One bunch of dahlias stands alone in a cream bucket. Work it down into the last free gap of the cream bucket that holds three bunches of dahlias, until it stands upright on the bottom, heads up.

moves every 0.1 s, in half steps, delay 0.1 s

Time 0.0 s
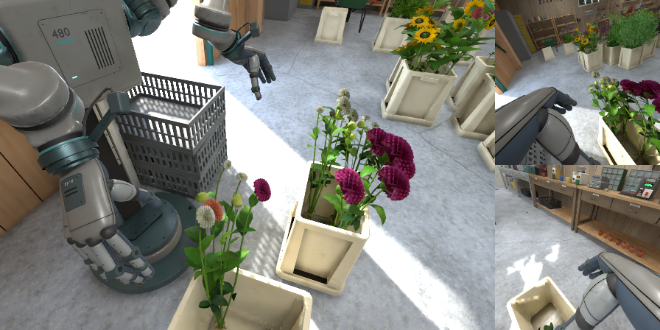C543 R468580298546588514513509401093t515490622i521603619m504605623r487605619l472601598e364503302 L517576413541590484463500407093t515510622i521397619m504395623r487394619l472398598e483506478

hold
Rt500498500i500502499
Rt500491498i500510495m500506497r500503499
Rt499483493i500523486m500511493r500507496l499506496
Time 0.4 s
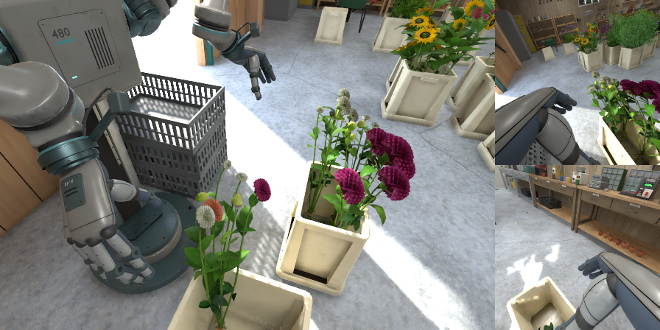C543 R468580298546588514513509401093t515487622i521607618m504606622r487606619l472601598e364503302 L517576413541590484463500407093t515510622i521397619m504395623r487394619l472398598e483506478

Rt500478487i500522483m500518488r500519488l498513490
Rt500482485i500516485m500517486r500520485l497519482
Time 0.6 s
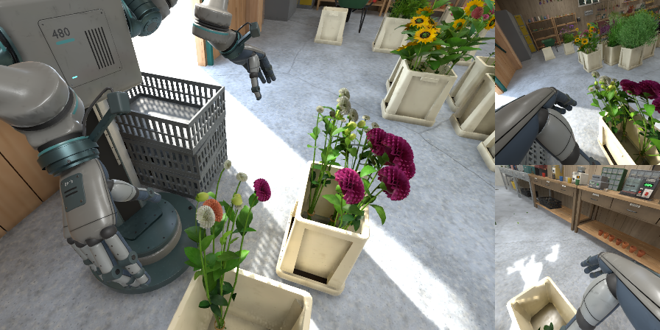C543 R468580298546588514513509401093t514477618i521620611m504613618r487611617l471605596e364503302 L517576413541590484463500407093t515510622i521397619m504395623r487394619l472398598e483506478

Rr500516487l497516482
Rm500509491r500507493
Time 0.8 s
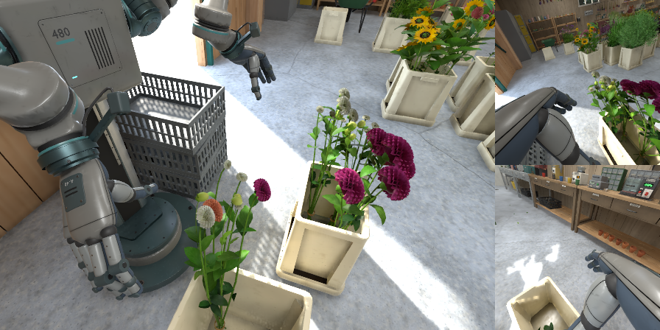C543 R468580298546588514513509401093t515464606i521630600m504626608r487627605l469620582e364503302 L517576413541590484463500407093t515510622i521397619m504395623r487394619l472398598e483506478

Rm500506495r500505495
Rt500501500i500498501m500502499r500501499l501500501
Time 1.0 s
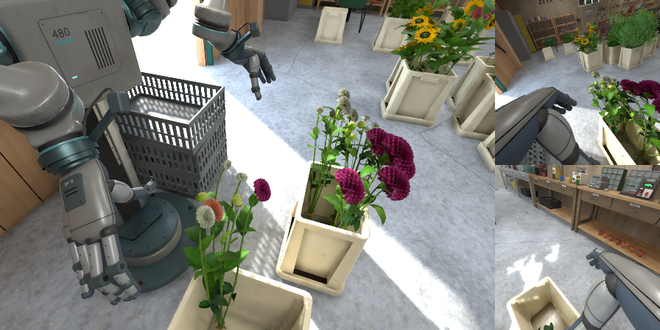C543 R468580298546588514513509401093t515463605i521631599m504630604r487630602l468623577e364503302 L517576413541590484463500407093t515510622i521397619m504395623r487394619l472398598e483506478

R498512501500496497500t500509507i500487511m500489510r500488510l504491511 L497492508500498500500
R497528503499492493500t500511509 L490480522500494500500
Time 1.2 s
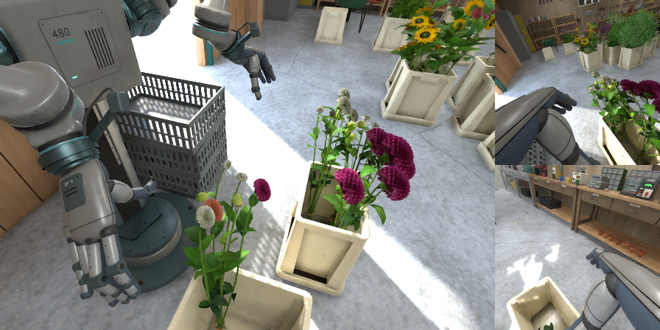C543 R468581298546587514513509401093t514464606i521629600m504631604r487630602l468623578e364503302 L517575414541590484463500407093t515510622i521397619m504395623r487394619l472398598e483506478

R495544504499486487500t500512509i500488510m500488510r500491507l502491510 L485468534500490500500
R491558505500482484500t501507506i500499500m500500499r500497502l501496504 L480458544500488500500
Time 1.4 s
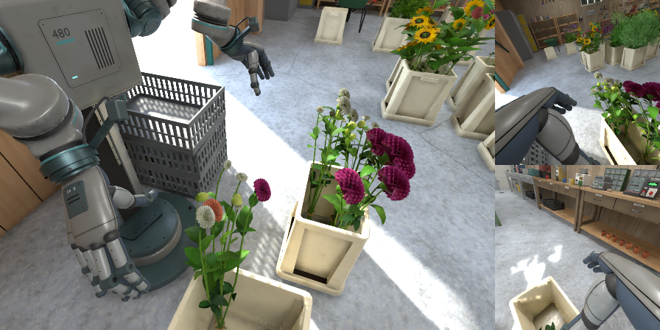C543 R468584299549586516518508402093t514472612i521619609m504621612r487620610l471616587e363505300 L515573417541590485466500406093t515510622i521397619m504395623r487394619l472398598e482506480

R491568508500478482500t501514508i500493503m500496502r500498501l500498502 L478454551500486500500
R491576508500476479500t500501500i500498501m500498502 L478450554502484499500
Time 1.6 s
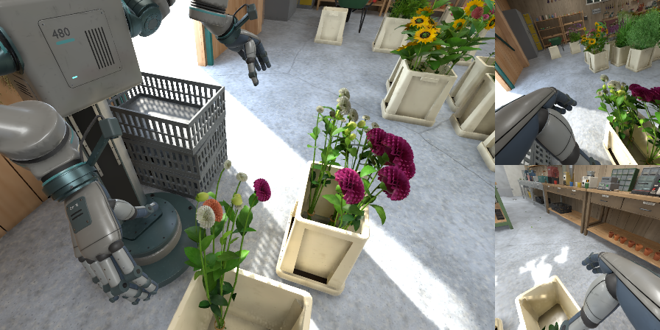C543 R467593300554582520528506404093t515479618i521617610m504620613r487618611l471613590e359514296 L513566424542590487471500404093t515510622i521397619m504395623r487394619l472398598e476504488

R491582508502474477500t500499498 L478452551503484500500
R491582508502474477500t500499499m501500500 L483458544503488500500e477516538
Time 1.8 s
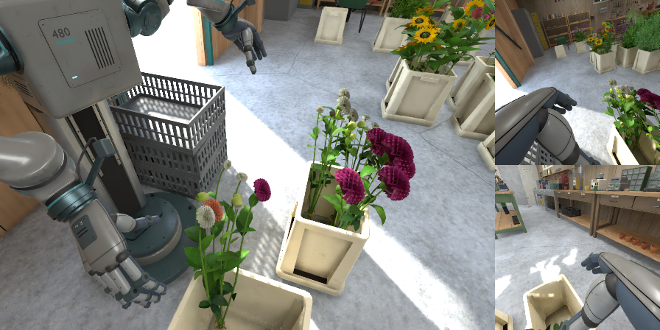C543 R466602301558577526538503407093t515480617i521614612m504617616r487618612l471613590e356523294 L510561429543590490477500403093t515510622i521397619m504395623r487394619l472398598e472503492

R491584505502474477500t500514504i500493503m500495501 L486468536502490499500e496540535
R492582507499476477500t500503501i500499501m500498501 L491480526500492500500e504540523
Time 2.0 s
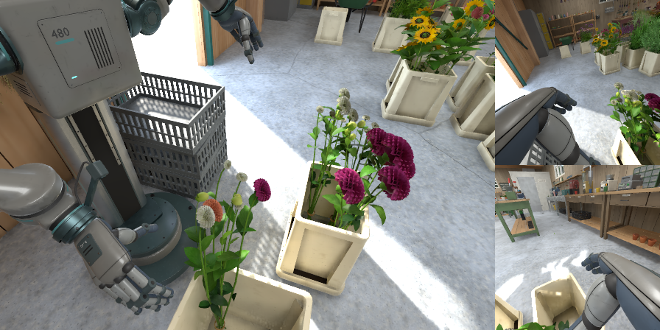C543 R466609302560574531545501411093t515481617i521615612m504617615r487617612l471613590e354528293 L509558433543590491480500402093t515510622i521397619m504395623r487394619l472398598e471505495

R491580505500478479500t500495497i500502499m500501500 L496488514500494500500e505524512
R490574504501478480500 Le504508502
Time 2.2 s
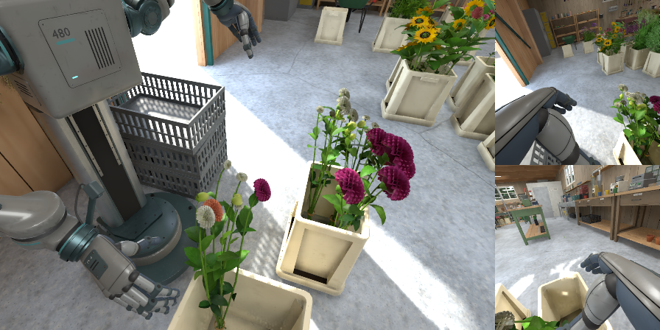C543 R465619303564568537554495416093t515484618i521613613m504615616r487617612l471613590e352540293 L508556435543590492482500402093t515510622i521397619m504395623r487394619l472398598e471511498

R491572502500478482500i500502499 L500500500
R493566504498480483500
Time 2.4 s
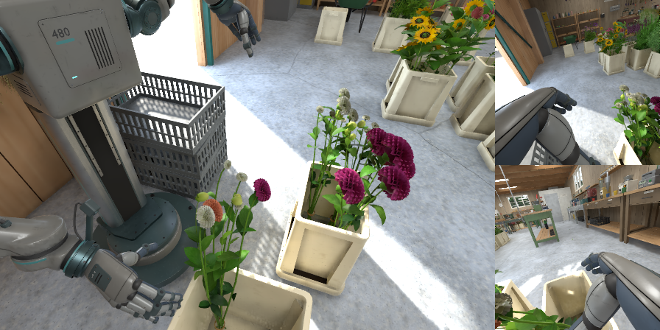C543 R464625303564564541559492420093t515480616i521615612m504617616r487617612l471613590e352543293 L508556435543590492483500402093t515510622i521397619m504395623r487394619l472398598e472511498

R494566505500480482500
R494568505500480482500
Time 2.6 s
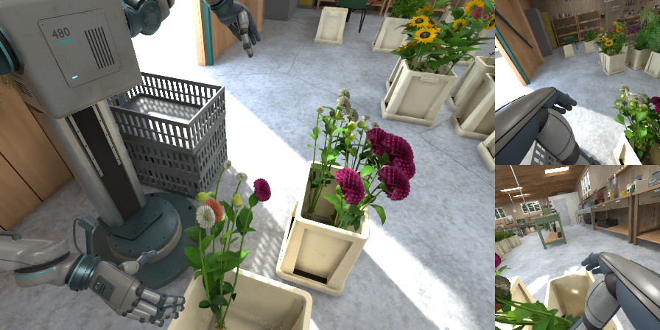C543 R463634304565559547566487426093t515479616i521615612m504617616r487617612l471613590e356550292 L508556436544590493483500401093t515510622i521397619m504395623r487394619l472398598e472511498

R495568507500478482500
R494568508501478483500e556548504
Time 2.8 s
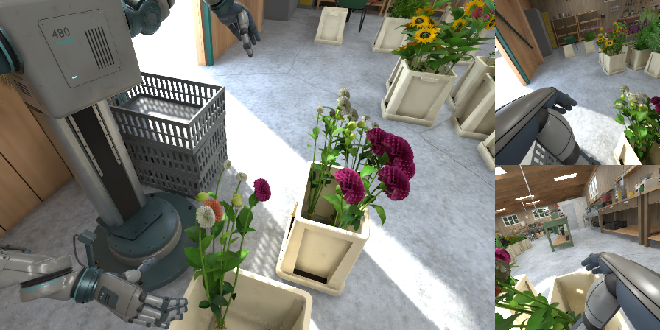C543 R463642304565555552571482431093t515479616i521615612m504617616r487617612l471613590e362555292 L508556435544590493483500401093t515510622i521397619m504395623r487394619l472398598e472511498

R495558507501480483500
R497544505499486487500
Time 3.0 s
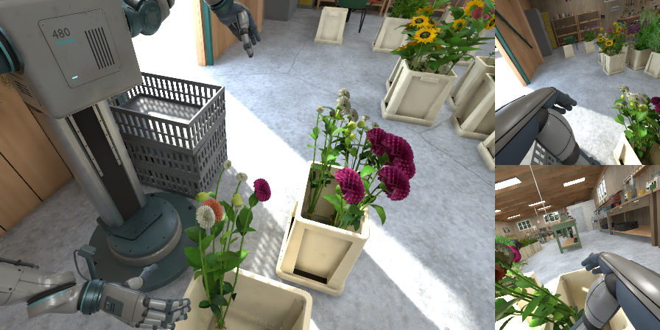C543 R462648305564551558574478437093t515479616i521615612m504617616r487617612l471613590e368560293 L508556435544590493483500401093t515510622i521397619m504395623r487394619l472398598e472511498

R498532504499490493500
R498518501499494496500
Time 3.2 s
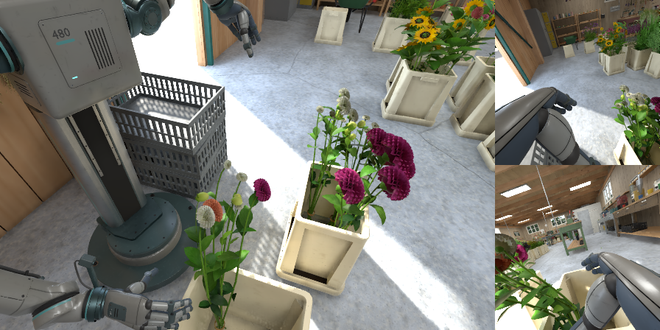C543 R462652306563549560576475440093t515479616i521615612m504617616r487617612l471613590e372563294 L508556435544590493483500401093t515510622i521397619m504395623r487394619l472398598e472511498

hold
hold
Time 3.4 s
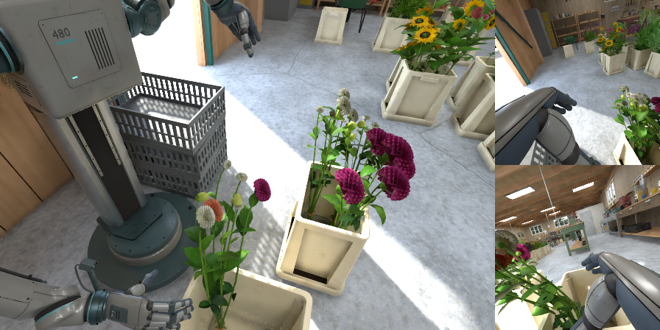C543 R462653306563548561577474441093t515479616i521615612m504617616r487617612l471613590e373564294 L508556435544590493483500401093t515510622i521397619m504395623r487394619l472398598e472511498

R503502503
R510506515
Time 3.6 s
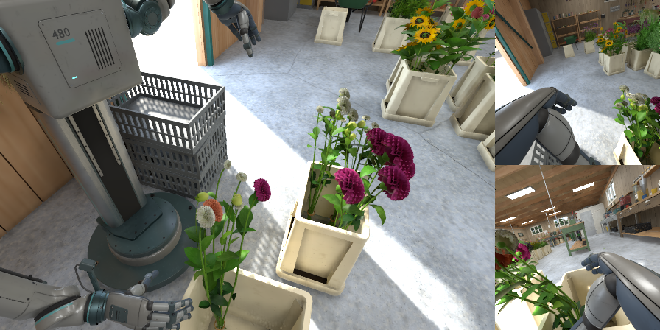C543 R462653306563548561577474441093t515479616i521615612m504617616r487617612l471613590e373564294 L508556436544590493483500401093t515510622i521397619m504395623r487394619l472398598e472511498

R521510527
R531514539
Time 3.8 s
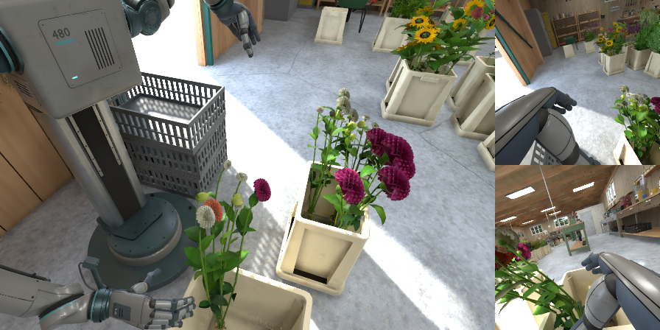C543 R464654309563548561577474441093t515479616i521615612m504617616r487617612l471613590e375565295 L508556435544590493483500401093t515510622i521397619m504395623r487394619l472398598e472511498

R539518548500502500500
R543526550
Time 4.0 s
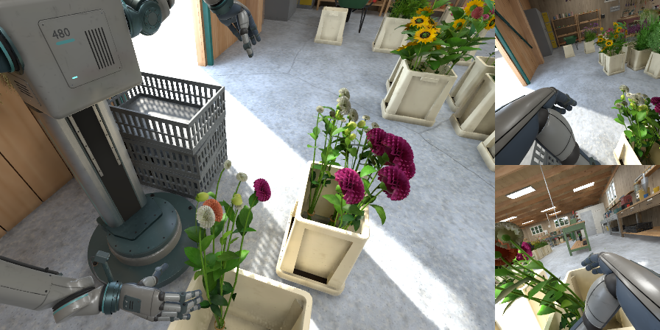C543 R468656314563548561576474441093t515479616i521615612m504617616r487617612l471613590e378568296 L508556435544590493483500401093t515510622i521397619m504395623r487394619l472398598e472511498

R546530550t500503502i500496503m500495503r500496503l500495504e534542524
R541530541t500504502e529536525
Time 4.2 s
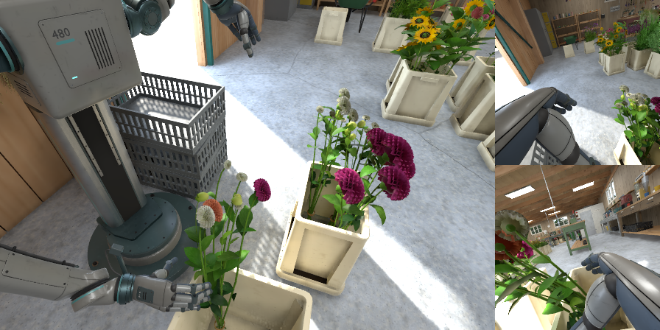C543 R473659320563548560576474441093t515479616i521614612m504616616r487617613l471612591e382572298 L508556436544590493483500401093t515510622i521397619m504395623r487394619l472398598e472511498

R532526533t500504502i500496503m500495503r500496503l500495504
R525518526i500495503m500496503r500495503l501495504
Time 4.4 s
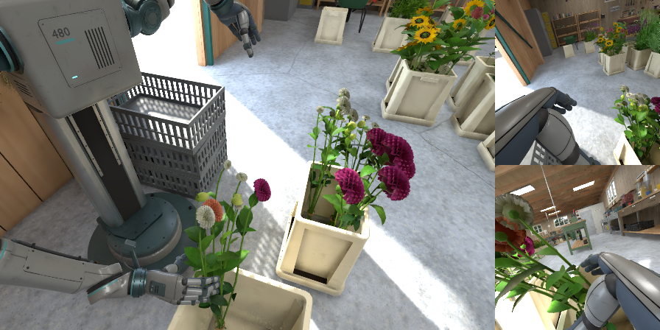C543 R477662323563548560576474441093t515482618i521611615m504612618r487614615l471608594e385575301 L508556435544590493483500401093t515510622i521397619m504395623r487394619l472398598e472511498

R517514517t500502501i500495503m500496503r500495503
R509508508t500502501m500496502r500496502
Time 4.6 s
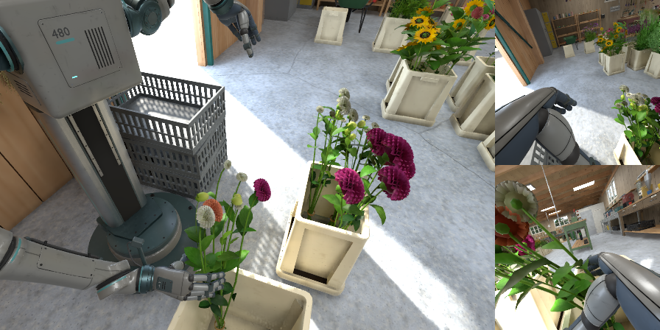C543 R479663325563548560576474441093t515483618i521609616m504610620r487611616l472606596e386576302 L508556436544590493483500401093t515510622i521397619m504395623r487394619l472398598e472511498

Rt500503502
Rt500504502r500499501
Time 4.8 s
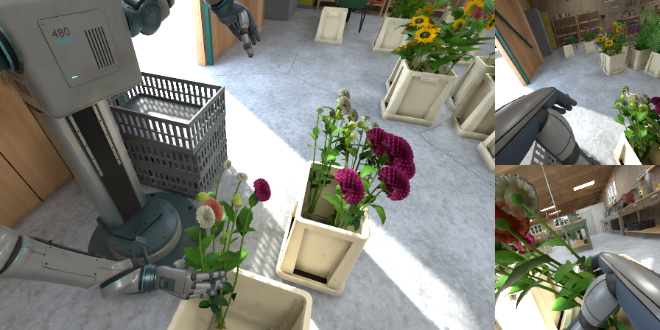C543 R480664326563548560576474440093t515484619i521607617m504608621r488609618l472604597e388577303 L508556435544590493483500401093t515510622i521397619m504395623r487394619l472398598e472511498

Rt500502500i500498501r500494502l500495503
Rt500507501i500494502m500497501r500493502
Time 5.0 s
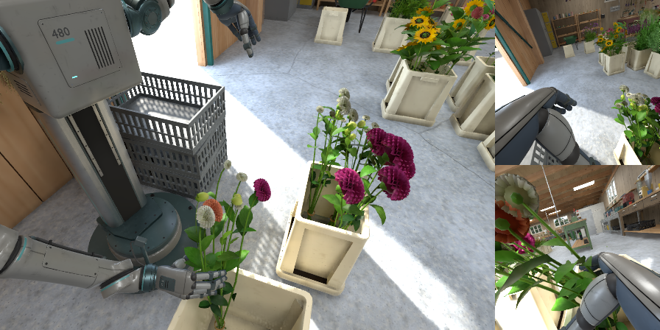C543 R480664326563548560576474440093t515487620i521606618m504607621r488608618l472604597e388577303 L508556436544590493483500401093t515510622i521397619m504395623r487394619l472398598e472511498

Rt500504502i500495502m500496502r500496501
Rt500502502r500495500
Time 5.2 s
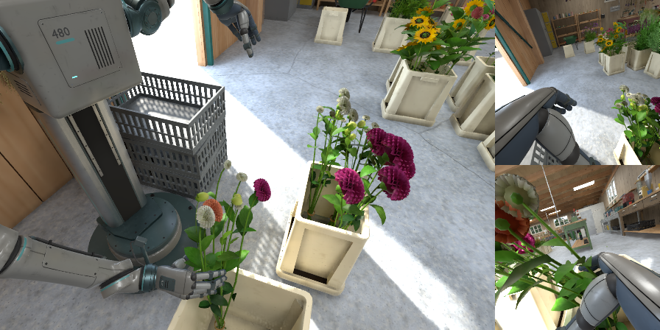C543 R480664326563548560576474440093t515490620i521603619m504606622r488603620l472600599e388577303 L508556436544590493483500401093t515510622i521397619m504395623r487394619l472398598e472511498

Rt500501501m500496501r500495500
Rt500503500m500495500
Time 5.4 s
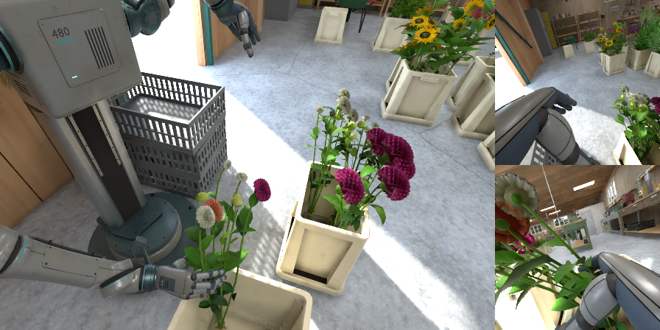C543 R480664325563548560576474440093t515491622i521601620m504603623r488599620l472599600e388577303 L508556436544590493483500401093t515510622i521397619m504395623r487394619l472398598e472511498

Ri500499501r500496500
Rt500505500i500503499m500496500r500496500l500503498
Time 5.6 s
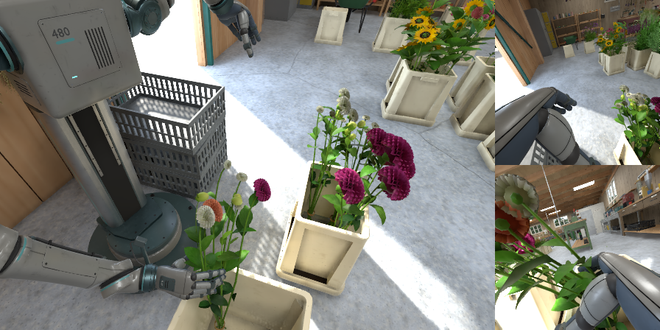C543 R480664325564548560576474440092t515493622i521601620m504600623r488597620l472599600e388577303 L508556436544590493483500401093t515510622i521397619m504395623r487394619l472398598e472511498

Rt500505500m500495500r500496500
Rt500505500r500496500
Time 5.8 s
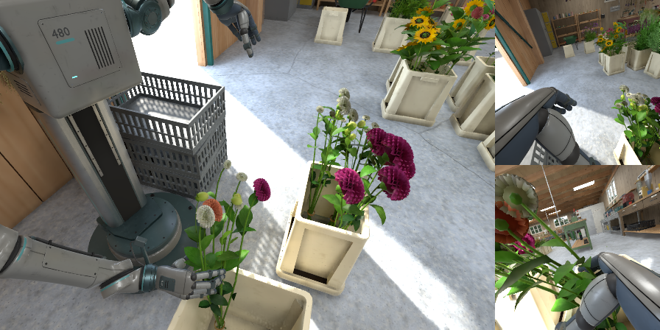C543 R480664325564548560576474440089t515496622i521603619m504598623r488594620l472601598e388577303 L508556436544590493483500401093t515510622i521397619m504395623r487394619l472398598e472511498

Rt500505500m500496500r500496500l500503498
Rt500505500m500495500r500496500
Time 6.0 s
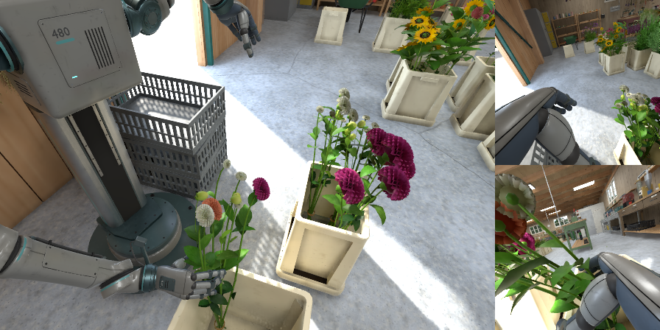C543 R480664325564548560576474440085t515499622i521604619m504595623r488592620l472603597e388577303 L508556436544590493483500401093t515510622i521397619m504395623r487394619l472398598e472511498

Rt500505500r500496500
Rt500502501i500498501m499500500r500503500
Rt501508501i500496502m500499500
Rt501514500i500493502m500497500
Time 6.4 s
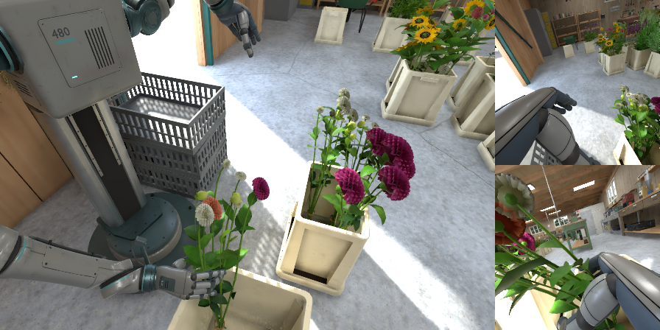C543 R480664325564548560576474440083t515501622i521604619m504594623r488591620l472604596e388577303 L508556436544590493483500401093t515510622i521397619m504395623r487394619l472398598e472511498

Rt501514500i500493502m500494500
Rm500491500r500498500
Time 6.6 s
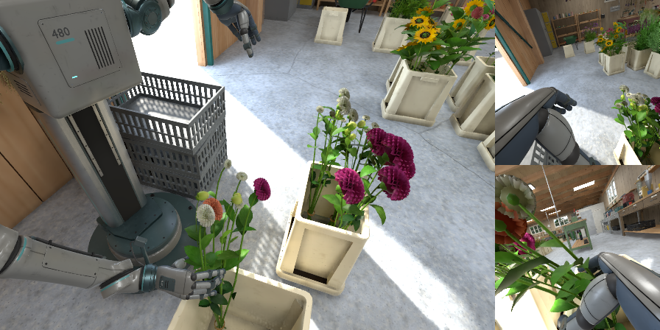C543 R480664325563549560576474440077t515505622i521599621m504596623r488594620l472604596e388577303 L508556435544590493483500401093t515510622i521397619m504395623r487394619l472398598e472511498

Rt500511500i500496501m500489500r500498500
Rt500512499i500495501
Rr500498500
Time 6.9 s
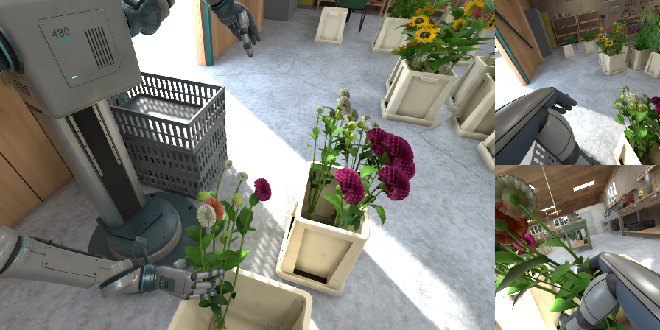C543 R480664325564548560576474440076t515505622i521598621m504595623r488593619l472604596e388577303 L508556435544590493483500401093t515510622i521397619m504395623r487394619l472398598e472511498

hold
Re484510500
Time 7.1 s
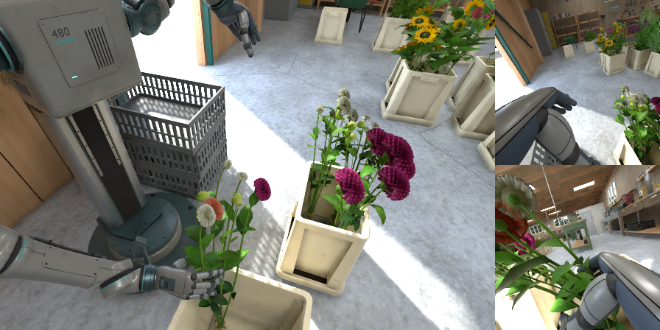C543 R480664325564548560576474440076t514505622i521597621m504595623r488593619l472604596e388577303 L508556435544590493483500401093t515510622i521397619m504395623r487394619l472398598e472511498

Re470518502
R498500501e464522505
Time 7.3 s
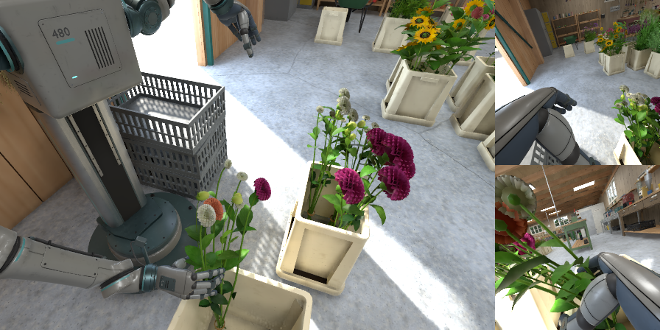C543 R480664326564548560576474440076t514505622i521597621m504595623r488593619l472604596e384579303 L508556436544590493483500401093t515510622i521397619m504395623r487394619l472398598e472511498

Re466522506
Re470522508
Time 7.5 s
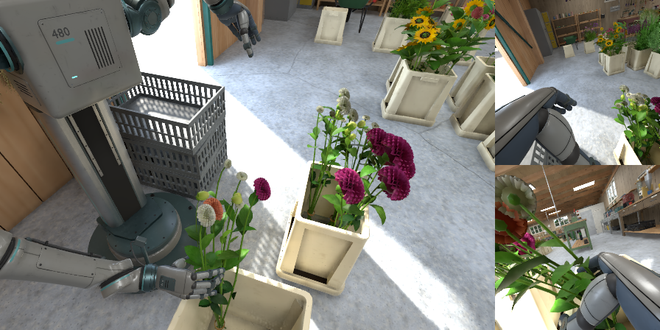C543 R480664326563548560576474441076t514505622i521597621m504595623r488593619l472604596e381581304 L508556435544590493483500401093t515510622i521397619m504395623r487394619l472398598e472511498

Re471520509
R500500500502500499500e472520511
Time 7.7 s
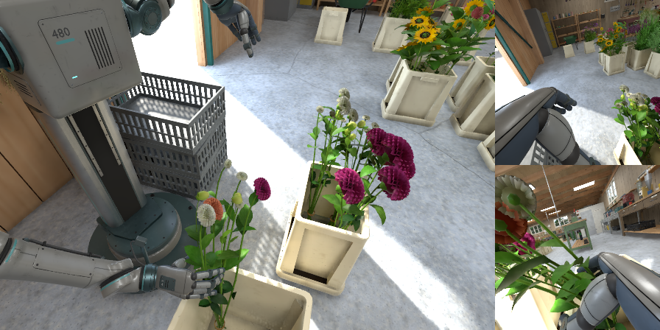C543 R480664326563549560576474441076t514505622i521597621m504595623r488593619l472604596e377584305 L508556435544590493483500401093t515510622i521397619m504395623r487394619l472398598e472511498

R500488497t502513500i500497501
R503472495
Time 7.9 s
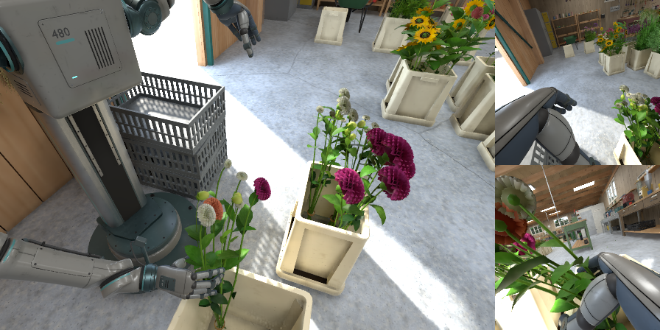C543 R479663326563548560576474441076t514505622i521597621m503595623r488593619l472604596e375585305 L508556435544590493483500401093t515510622i521397619m504395623r487394619l472398598e472511498

R509452492
R509436492t502514500m501492500r500498500
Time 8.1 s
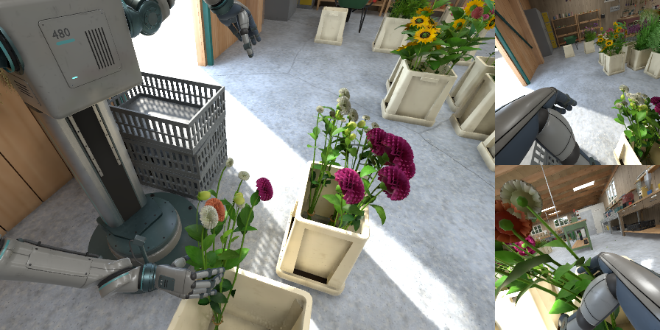C543 R480659325564548560576474440076t516504622i521597621m503593623r488592619l472604596e374582303 L508556435544590493483500401093t515510622i521397619m504395623r487394619l472398598e472511498

R511424491
R512412490t499515499m502494500e469462477
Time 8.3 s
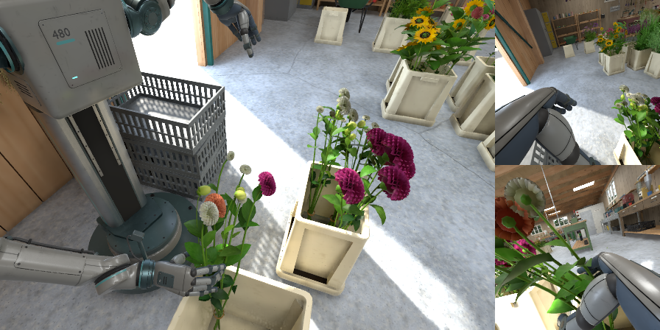C543 R481651324564548560576475440076t516504622i520597621m503592623r488590619l472604596e371578300 L508556435544590493483500401093t515510622i521397619m504395623r487394619l472398598e472511498

R515402490r500501500e466462479
R515396490497500497500
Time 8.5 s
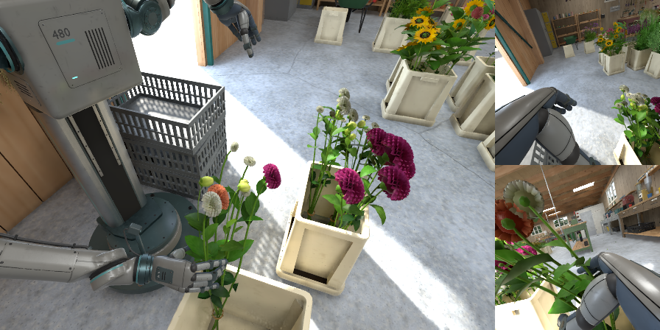C543 R483641323564548560576475440076t515504622i521597621m504592623r488590619l472604596e367574298 L508556435544590493483500401093t515510622i521397619m504395623r487394619l472398598e472511498

R516390491
R518390493497498497500
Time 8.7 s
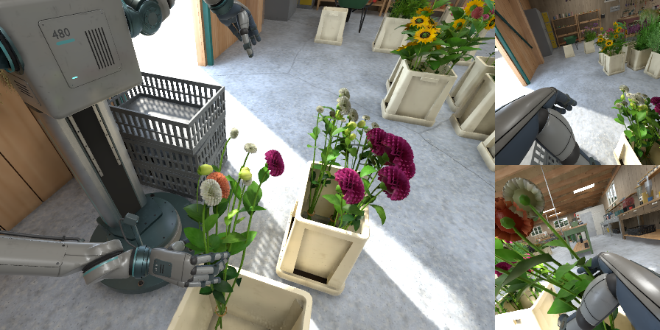C543 R484629322564548560576473440076t515504622i521597621m504593623r488591619l472604596e364569296 L508556435544590493483500401093t515510622i521397619m504395623r487394619l472398598e472511498

R518392493497498497500e475466490
R516390491497500497500
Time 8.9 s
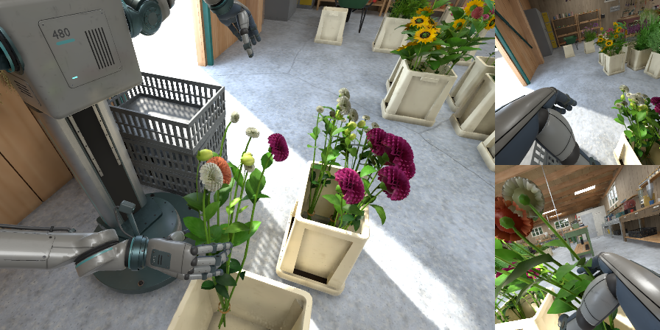C543 R486617321564548560576473441076t515504622i521597621m504593623r488591619l472604596e361565295 L508556435544590493483500401093t515510622i521397619m504395623r487394619l472398598e472511498

R515390493497500497500
R518390493496500495500
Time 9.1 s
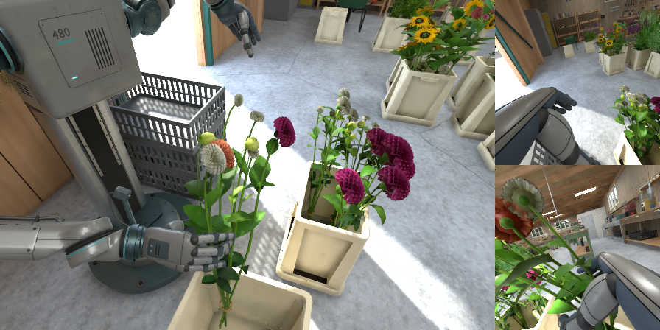C543 R488606320564548559576472441076t515504622i521597621m504593623r488591619l472604596e359561294 L508556435544590493483500401093t515510622i521397619m504395623r487394619l472398598e472511498

R518390493
R516392491496500498500
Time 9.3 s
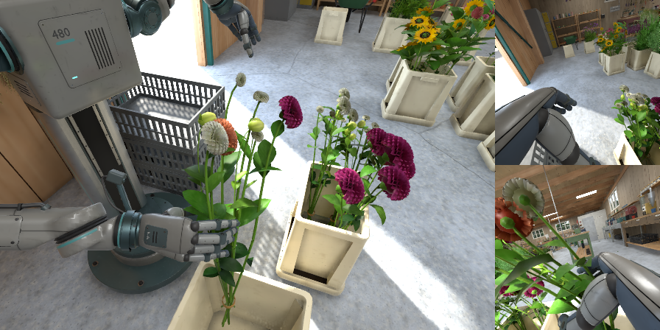C543 R490594319565548559575470441076t514504622i521597621m504593623r488591619l472604596e359554292 L508556435544590493483500401093t515510622i521397619m504395623r487394619l472398598e472511498

R516388491
R519388494497500497500
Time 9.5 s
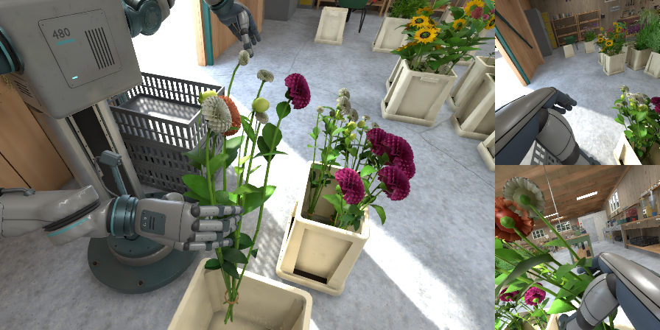C543 R491586318565549558575470441076t515504622i521597621m504593623r488591619l472604596e360550292 L508556435544590493483500401093t515510622i521397619m504395623r487394619l472398598e472511498

R527392506496498495500
R537396521
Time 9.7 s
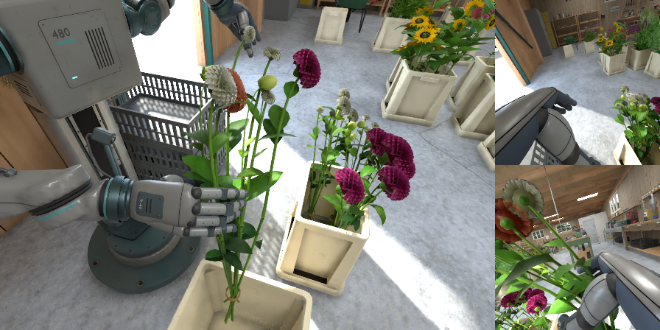C543 R494571319565548558575468442076t515504622i521597621m504593623r488591619l472604596e362538291 L508556435544590493483500401093t515510622i521397619m504395623r487394619l472398598e472511498

R545422546
R555444569497502497500
